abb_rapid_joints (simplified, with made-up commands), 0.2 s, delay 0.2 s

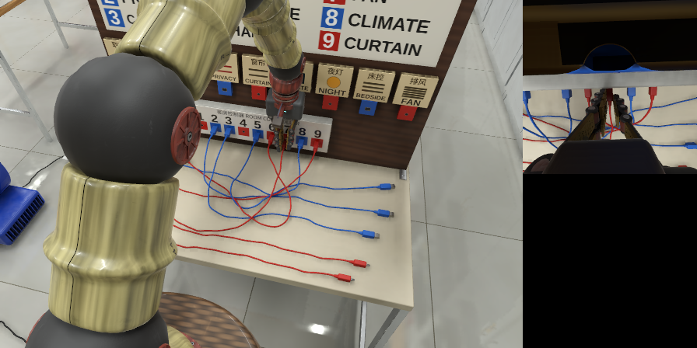R joints 9 39 27 73 1 34 -6, 721 -104 100, 11 -1 -99, -6 -100 0, 12. Torso joints 313. Camera -42 -175 820, 66 12 -74, 17 -99 -1
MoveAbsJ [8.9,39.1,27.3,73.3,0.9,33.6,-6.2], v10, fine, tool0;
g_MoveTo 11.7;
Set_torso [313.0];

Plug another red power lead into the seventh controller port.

MoveAbsJ [8.9,39.9,26.9,72.0,1.1,33.4,-6.4], v40, fine, tool0;
g_MoveTo 0.1;
